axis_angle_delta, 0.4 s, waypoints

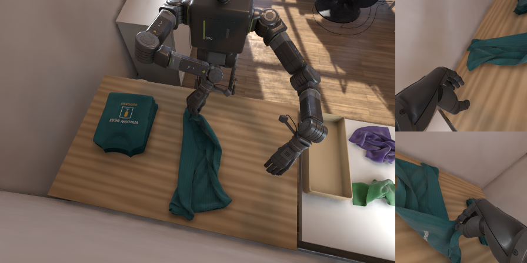R 445 -29 176, 10 -7 -99, 82 -57 12, 0, tips 15 40 125, 22 52 126, 2 47 125, -13 47 122, -28 49 110. L 640 343 221, 0 0 -100, -82 57 0, 40, tips 15 -19 125, 21 -74 125, 4 -74 125, -13 -75 121, -28 -76 110. Base. Camera 927 88 1070, -39 -9 -92, -21 98 -1

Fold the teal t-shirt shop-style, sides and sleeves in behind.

right position: 4.0 -2.8 1.7; rotation: -0.14 -0.29 0.95 5.4; thumb: 0.5 3.7 -2.0; index: -0.3 -2.5 -1.2; middle: 0.3 -1.0 -0.5; ring: 0.0 0.0 0.0; little: 0.0 0.0 0.0
left position: 0.0 0.0 0.1; gripper: 4.0; thumb: 0.1 0.0 0.0; middle: 0.0 0.0 0.0; little: 0.0 0.0 0.0
base: 0.0 0.0 0.0
